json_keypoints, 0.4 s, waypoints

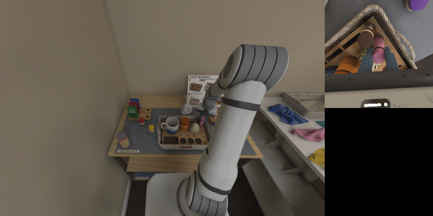R 492 -158 149, 0 -1 -100, -54 -84 1, 24. Base. Camera 6 147 748, 71 -2 -70, -3 -100 0
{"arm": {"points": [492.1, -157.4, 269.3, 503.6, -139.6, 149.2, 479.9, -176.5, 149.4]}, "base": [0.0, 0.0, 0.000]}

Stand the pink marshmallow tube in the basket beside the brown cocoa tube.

{"arm": {"points": [491.3, -157.2, 267.5, 506.6, -133.0, 147.3, 475.2, -182.8, 147.7]}}
